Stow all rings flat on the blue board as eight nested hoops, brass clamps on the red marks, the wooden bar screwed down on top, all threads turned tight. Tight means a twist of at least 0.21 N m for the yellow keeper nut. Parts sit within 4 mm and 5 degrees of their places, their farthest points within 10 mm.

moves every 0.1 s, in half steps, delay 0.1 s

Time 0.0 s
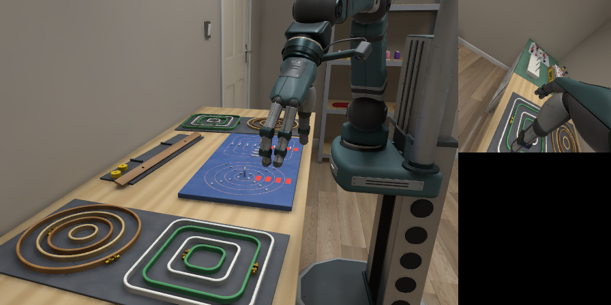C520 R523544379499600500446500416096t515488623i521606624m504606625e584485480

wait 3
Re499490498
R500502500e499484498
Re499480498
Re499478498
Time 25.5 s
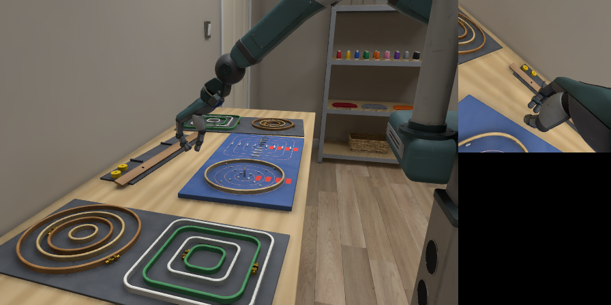C520 R473576474503600499407503536014t515532624i521561625m504561625e567472438

B432500500
B430500500
B430500500
B431500500
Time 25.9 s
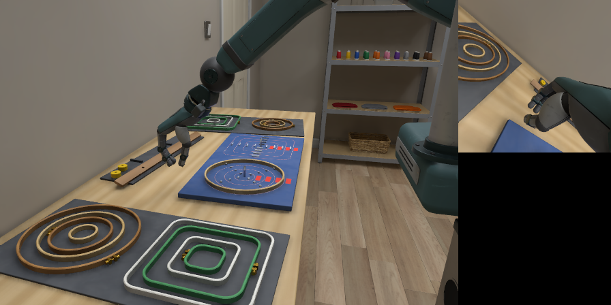C520 R466576447503600499407503536014t515532624i521561625m504561625e559472410

R500500500 B433500500
B436500500
B440500500
B447500500
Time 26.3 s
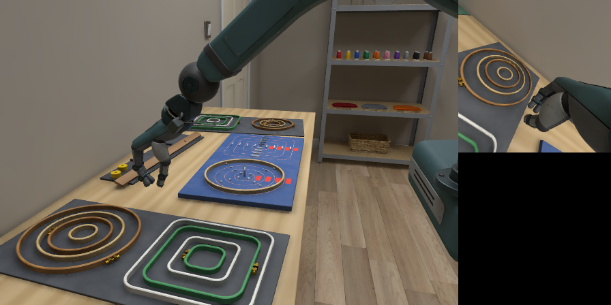C520 R459576418503600499407503536014t515532624i521561625m504561625e552472382

B454500500
B462500500
B470500500
B479500500
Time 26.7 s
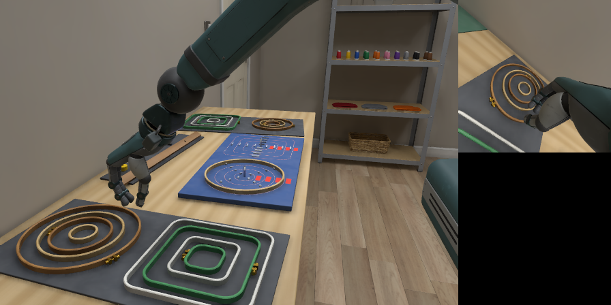C520 R453576395503600499407503536014t515532624i521561625m504561625e547472362

B488500500
hold
hold
hold
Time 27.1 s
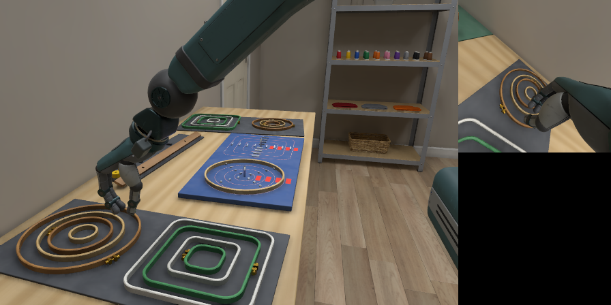C520 R451576389503600499407503536014t515532624i521561625m504561625e545472356

hold
hold
hold
hold
hold
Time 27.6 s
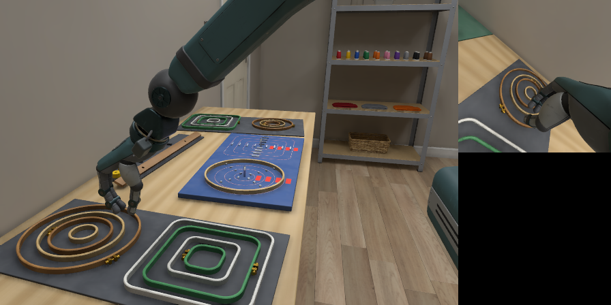C520 R451576389503600499407503536014t515532624i521561625m504561625e545472357

hold
R500514500
R500532500
R499554498
R499568498501500502500
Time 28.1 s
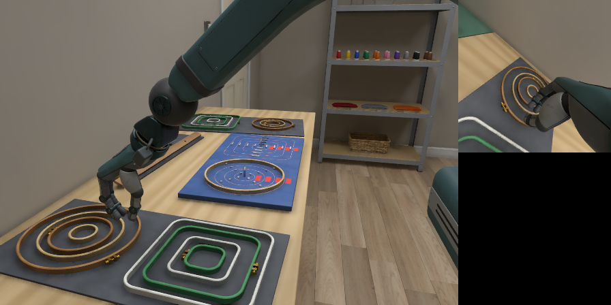C520 R451580389503600499407503536014t515532624i521561625m504561625e544474357

R500564500
R500552500501500502500
R502534499
R502522499
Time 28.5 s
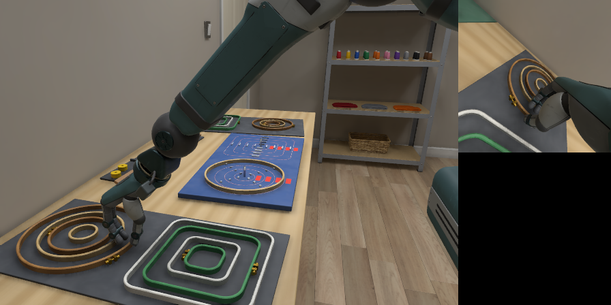C520 R451593389502600499407503536014t515532624i521561625m504561625e540482358

hold
R502506499m500501501
hold
Rt500504500i500496500m500497501
hold
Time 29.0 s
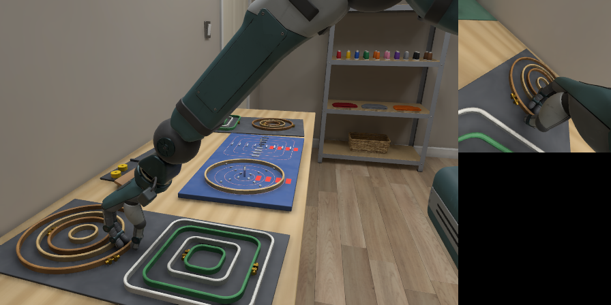C520 R451594389501600499407502536013t515532624i521561625m504560625e540483359

Ri500496500m500496500
Rt500503500i500495500m500495500
Rt500503500i500495500m500495500
Rt500501500i500494500m500495500
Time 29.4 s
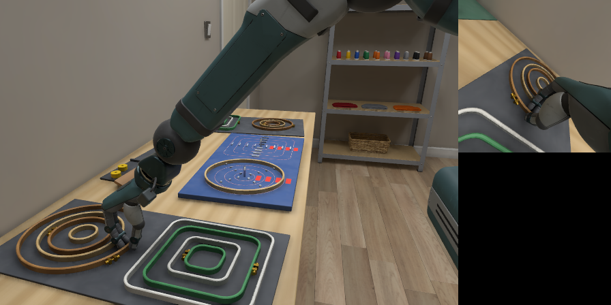C520 R451595389501600499407502536005t515536624i521557626m504556625e540483359

Rt500502499i500497499m500499499
Rt501508497i499495497m500498498
Rt502514495i499493496m500496497
Rt502515495i499492497m500495498
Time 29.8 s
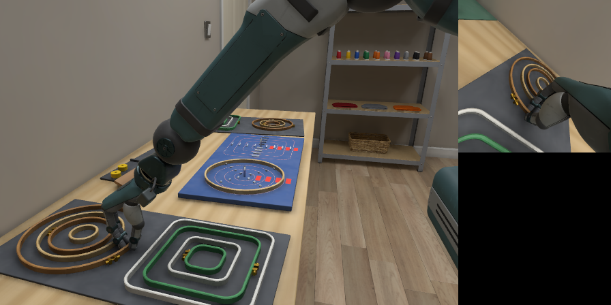C520 R451595389502600499407502536002t515537624i521554625m504554625e540483359

hold
Rm501495498
R500500500500500500500
R500492500501500504500
R500480500503500507500
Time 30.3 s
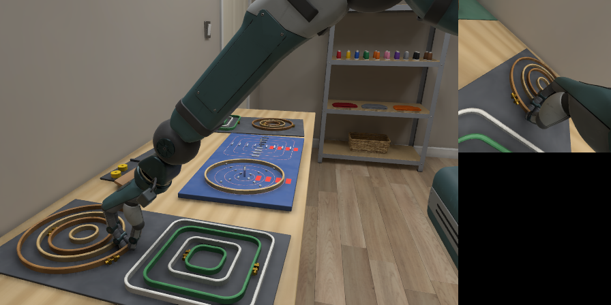C520 R451595389502600499407502536000t515538624i521553625m504554625e540483358

R499460503504500509500
R499444503504500509500
R498424501503500507500
R498408501503500507500
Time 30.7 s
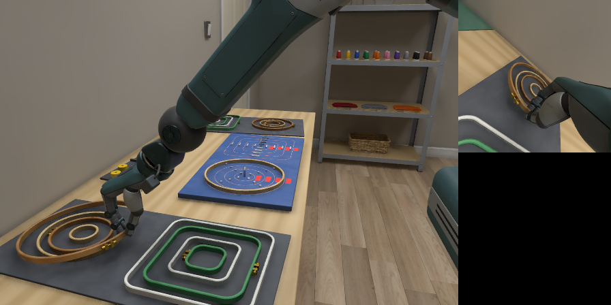C520 R450586389495600502407495536000t516539623i521554625m505554625e542477358

R503408497502500506500
R510424494501500504500t500512496i500490496m500493497
R526450484501498502500
R544470470501498502500
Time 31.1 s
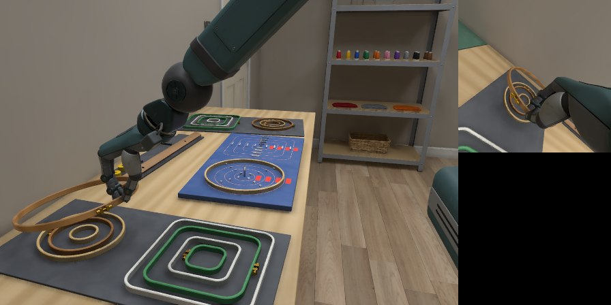C520 R451568388491600503407490536000t516539623i521554626m505554626e549466355

R567486457501498502500
R583494449500496500500
R590496444
R592496443500496500500
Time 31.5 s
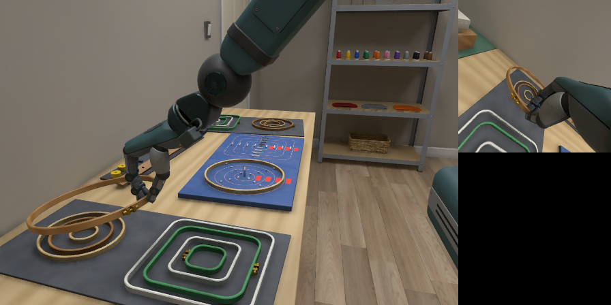C520 R467565379490599504407489534000t515539624i522554625m504554626e558455350

R593498447500496500500
R594498449499496498500
R594498449499496498500
R594498449499496498500
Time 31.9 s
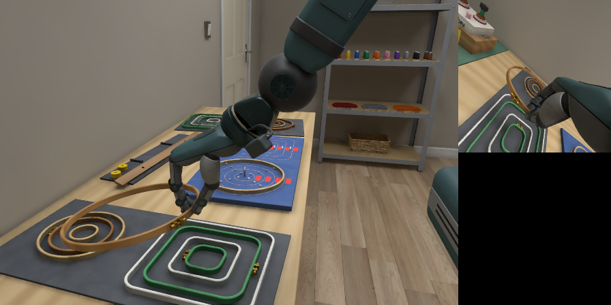C520 R484564370489599504406489532000t515539624i522554625m504554626e569445345

R592498454
R583498459499498498500
R559498471
R538498481500498500500
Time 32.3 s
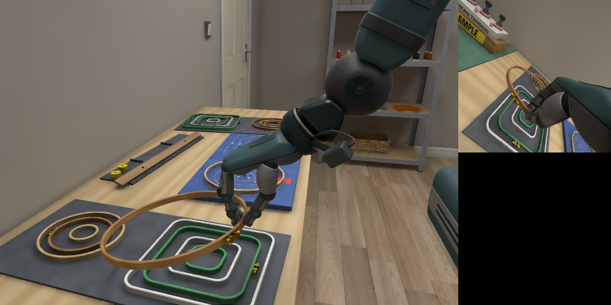C520 R505564359490599503405489529000t515539624i522554625m504554626e580439340

R516500492i499491496m500492495
hold
R500500500499500498500
hold
